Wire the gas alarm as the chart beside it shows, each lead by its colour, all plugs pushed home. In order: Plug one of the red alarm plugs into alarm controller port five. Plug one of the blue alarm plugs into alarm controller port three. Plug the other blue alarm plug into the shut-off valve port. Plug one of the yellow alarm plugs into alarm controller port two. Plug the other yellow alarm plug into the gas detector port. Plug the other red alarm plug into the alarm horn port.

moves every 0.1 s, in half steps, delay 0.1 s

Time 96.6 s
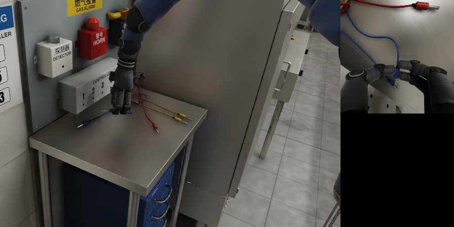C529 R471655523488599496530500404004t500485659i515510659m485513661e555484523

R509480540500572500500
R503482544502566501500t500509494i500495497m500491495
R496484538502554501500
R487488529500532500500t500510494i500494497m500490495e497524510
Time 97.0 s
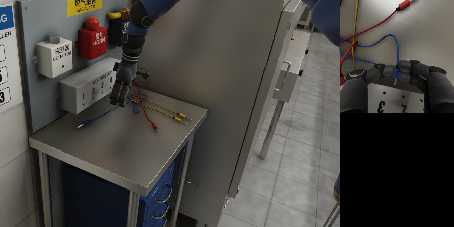C529 R473651533487599503478500402004t500485659i515510659m485513661e561484526

R483492521500514500500
R488494510t500511493i500493496m500489494
hold
Rt500512493m500488494
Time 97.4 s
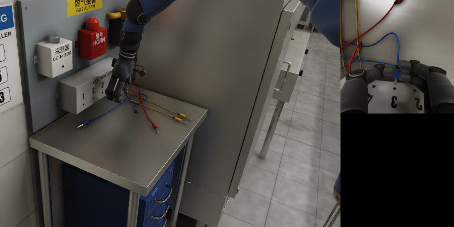C529 R470650537487599504468500405004t500485659i515510659m485513661e561486528

hold
Rt500513492i500492496
Rt500514491i500491495m500487493
R501498498
R499498497
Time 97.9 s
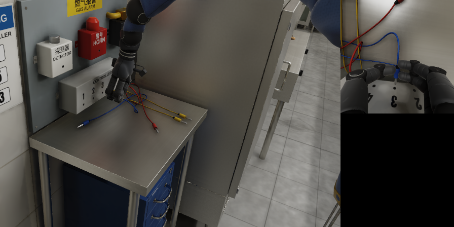C529 R470650537487599504468500405004t500485659i515510659m485513661e561486528

Rt500515490i500490494m500485492
hold
hold
R501496498500504500500t500517489i500489493
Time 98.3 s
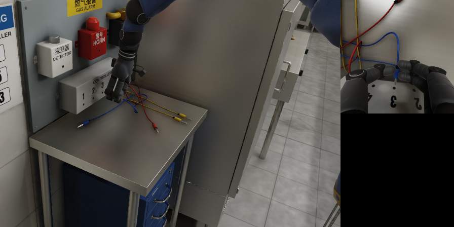C529 R469650537487599504468500405004t500485659i515510659m485513661e561486528

R496496498502508501500m500484491
R492496498501510503500
R491496500t500518488i500488493m500483491
R492496503
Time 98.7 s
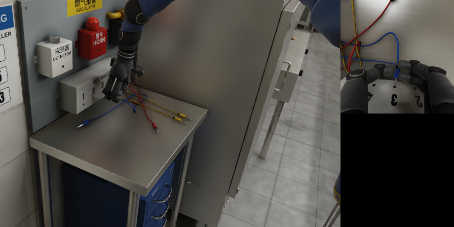C529 R468650537487599505463500407004t500486660i515510659m485513661e561487528

R492498503
R492498503t500519487i500487492m500482490
R491498504
R491496504
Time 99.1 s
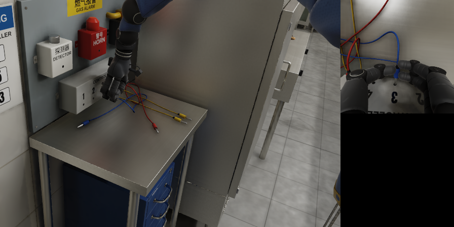C529 R466650538487599505463500407003t500486660i515510660m485513661e560488528

R492498503
R492498503
R492496503
R489496504
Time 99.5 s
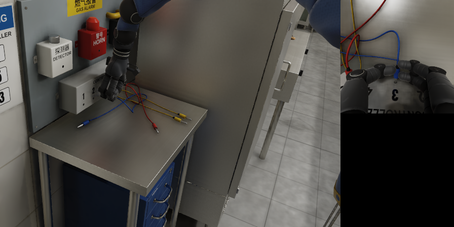C529 R464650539487599505463500407003t500486660i515510660m485513661e558489527

R487496504
R487496504
R489496504
R487496504
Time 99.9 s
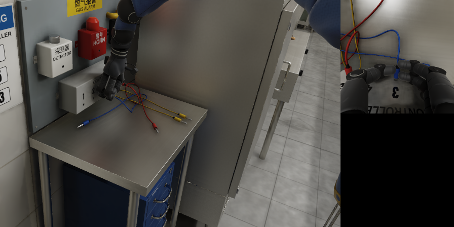C529 R462650540487599505463500407003t500486660i515510660m485513661e557490527

R484496505
R481496506
R482498504
R484496505
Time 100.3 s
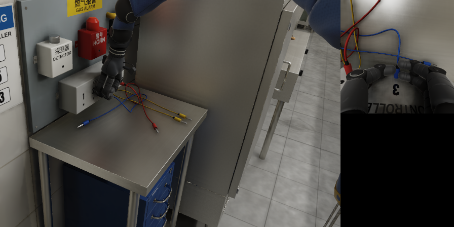C529 R460650541487599505463500407003t500486660i515510660m485513661e556491527

R484496505
R480496508
R476496508
R498500499500500500500
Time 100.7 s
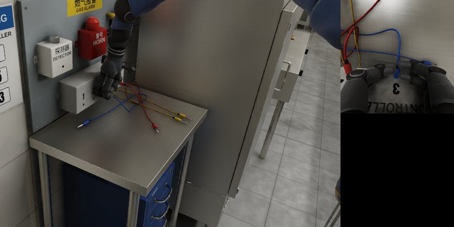C529 R459650541487599505463500407003t500486660i515510660m485513661e555492527

R501498498
hold
R499496497502500501500
hold
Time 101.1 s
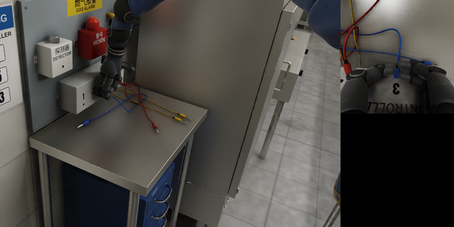C529 R459650541487599505462500407003t500486660i515510660m485513661e555492527

hold
R502496496
hold
R504496496
hold
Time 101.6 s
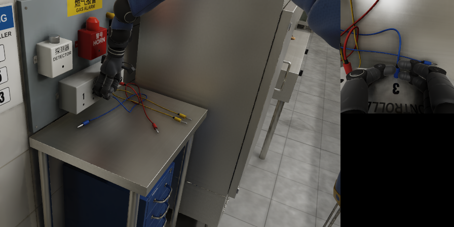C529 R459650541487599506462500407003t500486660i515510660m485513662e555491527

hold
Rt500516489i500489494m500485491
R504494496t500504495i500501498m500498495
Rt500489499i500514500m500512498
R504492497t500482501i500518501m500518499
R504484497t500480502i500519501m500518500
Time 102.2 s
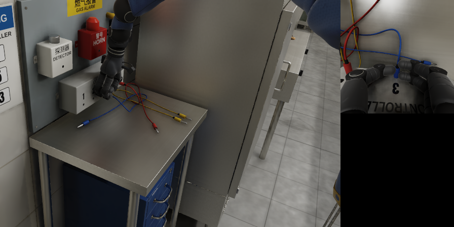C529 R459650541487599506462500407007t500484658i515513659m485514659e555491527

R504476497501500503500t500489502i500511501m500510501
R498476477502502510500t500497500m500503500
R490482453502502519500t500501499
R481504428502504532500
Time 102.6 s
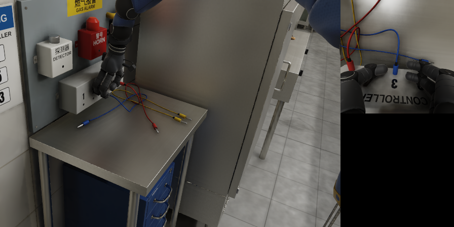C529 R459647538484599506462500408042t500466660i515530660m485531660e558488527

R472528412504506545500t500501499
R468542408503506551500
R465548413502506550500
R464550428503506544500
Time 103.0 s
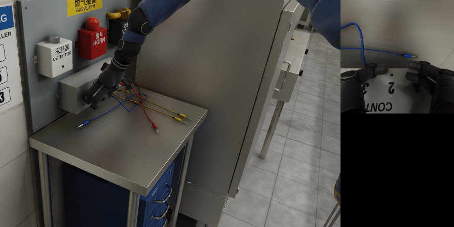C529 R452651521457589511460491409040t500468659i515531660m485531660e562492531

R464546446502504537500
R471536468500502522500
R482524487500500509500
R493510496
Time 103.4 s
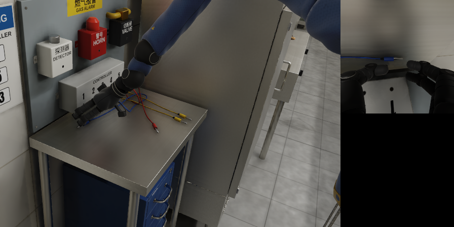C529 R443661510436576514460483410040t500468659i515531660m485531660e555504531

hold
hold
hold
R487504503
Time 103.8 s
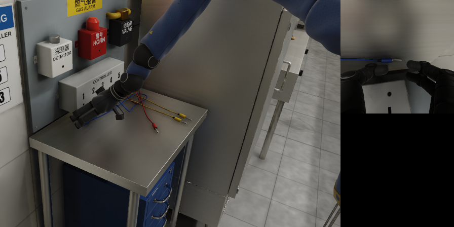C529 R442663509436575514461483410040t500468659i515531660m485531660e554506531

R475510505
R473514509
R478514513
R485512512
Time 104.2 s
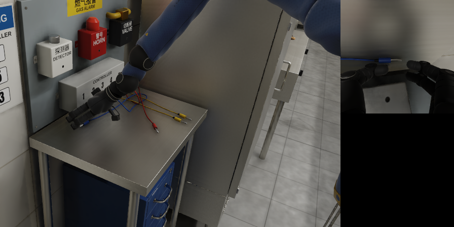C529 R437665511436575513461482410040t500468659i515531660m485531660e551509530

R493512505
R503506499
R512500495
R526496488
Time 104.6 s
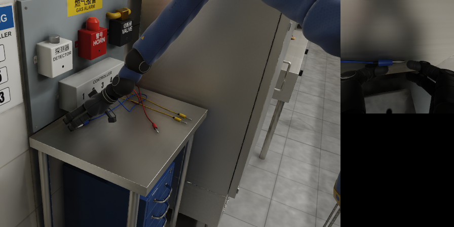C529 R435669512436575513461482410040t500468659i515531660m485531660e549511529

R539496481
R546496476
R550498472e507498504
R552498472e509500504
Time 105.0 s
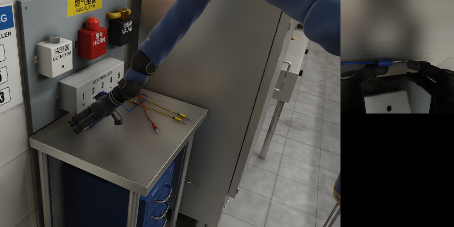C529 R442668508435575514461482410040t500468659i515531660m485531660e550509530

R548498475
R536496482
R521494488
R512480495
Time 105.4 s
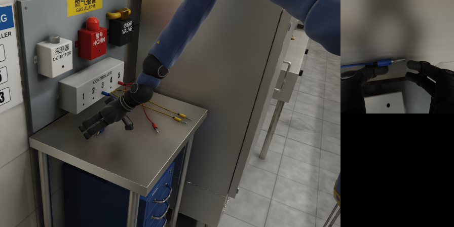C529 R452668503435575514461482410040t500468659i515531660m485531660e553507531

R505466498
R503458499
R501460498
R501476498
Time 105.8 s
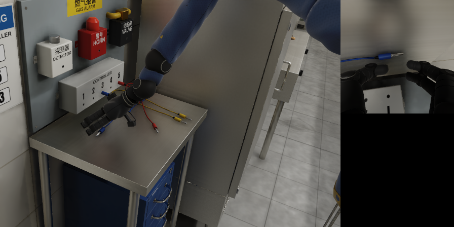C529 R453663503435575514461482410040t500468659i515531660m485531660e557503531

R500490500
hold
hold
R505496503504494496500t500504500i500496500m500496500
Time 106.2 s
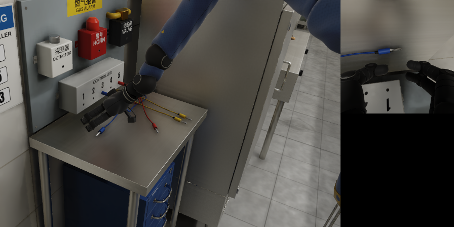C529 R453660502436575513461482410040t500468659i515531660m485531660e558501532

R511494505511486492500t500505500i500495500m500495500
R513492506516474486500t500505500i500495500m500495500
R513494506522464479500t500503500i500495500m500495500
R513494509528454476500t500502500i500495500m500495500e491484491
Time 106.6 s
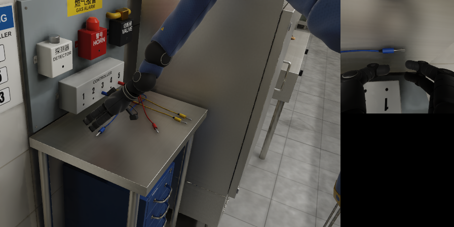C529 R454659503439578512470491405032t500472659i515526660m485527660e558498531

R512494511530446472500t500502500e489486490
R512494511526444471500t500503500
R511496510523444471500t500501499i500498499
R512496508522444475500t500504497i500496498m500495498
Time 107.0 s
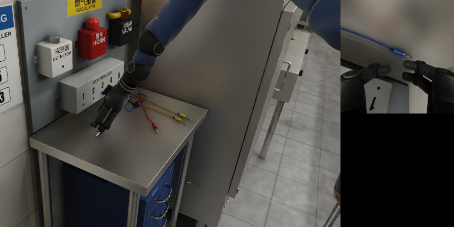C529 R457659506452588508510514401025t500475659i515522660m485522660e557493528

R512498508519442476500t500501499i500499499m500499499
R512500508516442477500t500501501i500501501m500501501
R509500509514442476500m500502501
R511504510512440477500
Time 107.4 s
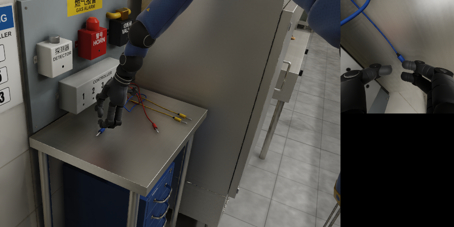C529 R460660508467594503554521419021t500477658i515520659m485520659e552489525

R509506509509438478500
R508508506505444480500
R504508504504452484500
R504512502503468490500
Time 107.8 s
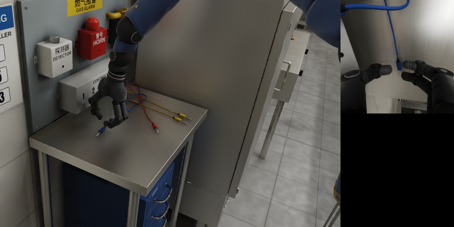C529 R462662510484599498587513453022t500477659i515521660m485521660e545489520

R504514502501484494500
R502508501
hold
hold
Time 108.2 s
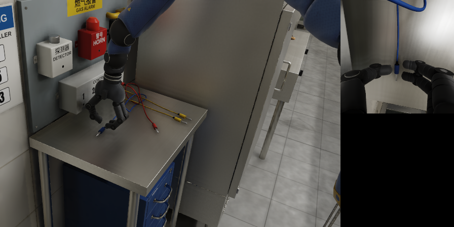C529 R462665510490599496594508468022t500477659i515521660m485521660e542491519

hold
hold
hold
R504496500
hold
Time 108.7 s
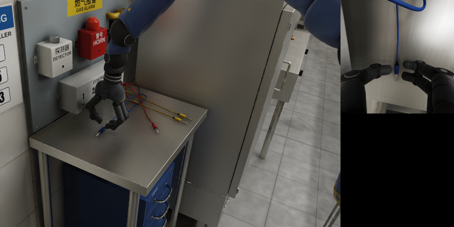C529 R462665510490599496594508467022t500477659i515521660m485521660e541491519

hold
hold
R500498500499498502500t500502499i500499499m500499499
R500504500t500506497i500496498m500496498
R501508498502498501500t500502499i500498499m500499500
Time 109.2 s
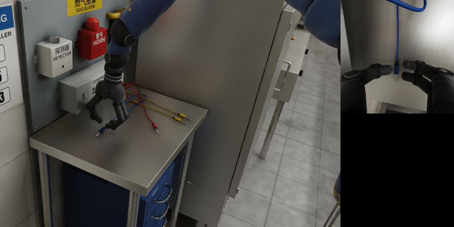C529 R462665510489599496594509468021t500478658i515521660m485521660e542491519

R501508498502498501500t500505498i500496499m500496499
R501508498t500508496i500493497m500493497
R501508498t500498501i500501501m500501501
R501506498t500500501i500499500m500499500
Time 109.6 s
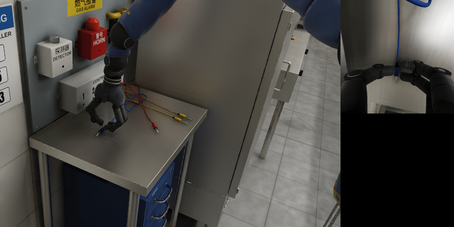C529 R462668510489599496595509469008t500485655i515515658m485515657e541493519

R502506501t500495504i500503503m500503503
R502506501
R500508500i500502501
R500508500t500499500m500501500
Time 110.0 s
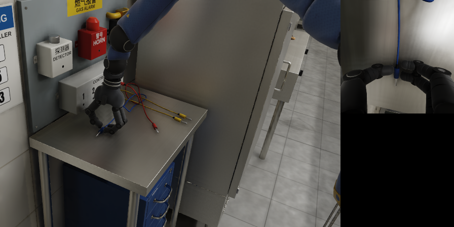C529 R461670510489599496595509469015t500481659i515518660m485518660e540495519

R501508498
R503496499
Ri500501502
hold
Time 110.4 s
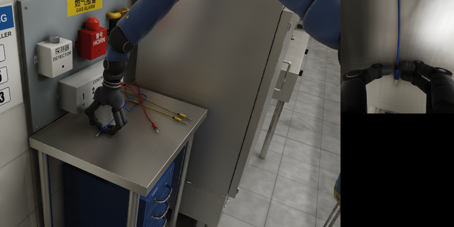C529 R461670510489599497595509469016t500480658i515518659m485519660e539496519

R503496499
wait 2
R503496499t500505500i500496500m500495500
R504494497
Ri500495500m500495500
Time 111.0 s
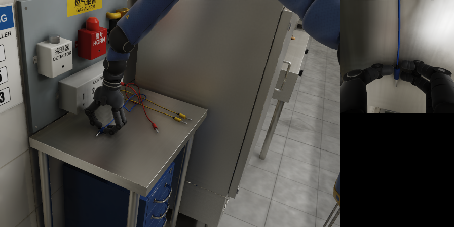C529 R461670510489599496595509469012t500483658i515517660m485517660e539496519

Rt500503500i500495500m500495500
Rt500503500i500495500m500495500
Rt500498500i500495500m500500499
Ri500498500m500501499
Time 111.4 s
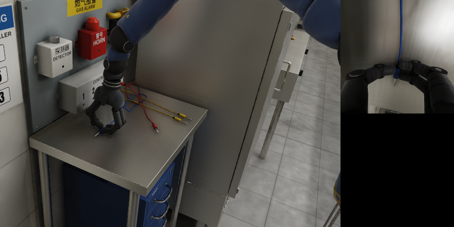C529 R461670510489599496595509469005t500485659i515512660m485513661e539495519

Rt500507496i500495497m500494497
Rt500506497i500498498m500495498
Rt500504499i500499499m500496499
R503498499t500504498
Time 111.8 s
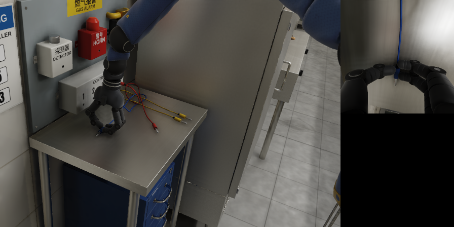C529 R461670510489599496595509469005t500485658i515510660m485513660e539495519

Rt500505498i500498499m500495498
hold
Ri500497498m500494497
Rt500506497
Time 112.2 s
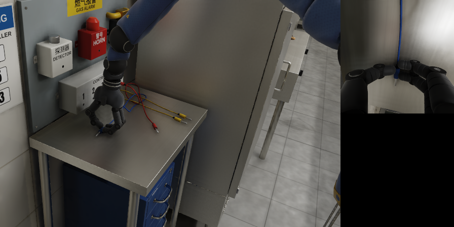C529 R461670510489599496595509469004t500485659i515510660m485513660e539495519

Rm500493497
Rt500507496i500496498
R503496499
R504484500t500508496m500492497
R507468499i500495497m500492496
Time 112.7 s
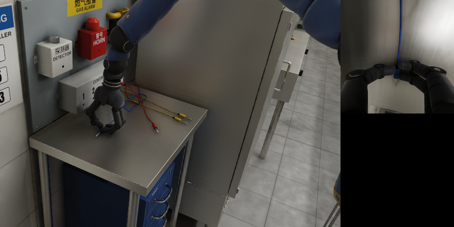C529 R461670509489599496595509469004t500485659i515510660m485513660e539495519

R520442496500506500500t500509495m500491496
R533424497498514499500
R539420524498530499500t500510494i500493496m500490495
R541426556499546497500
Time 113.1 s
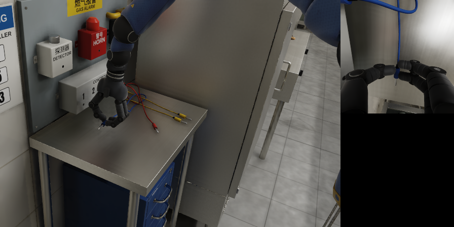C529 R465659509489599497593509464004t500485659i515510660m485513661e545486519

R536434574497554496500
R531440581496556496500t500511493m500489494
R529444584496558496500t500512493i500492495
R528442583497558496500
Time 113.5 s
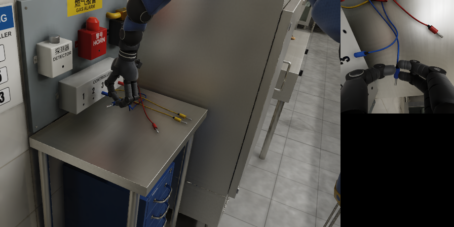C529 R473645524490599499572507431004t500485659i515510660m485513661e557475520

R528442583498558499500t500513492i500491495m500488494
R527442585496558498500
R525444584496556498500t500514491i500490494m500487493
R524444586498556499500e532506516
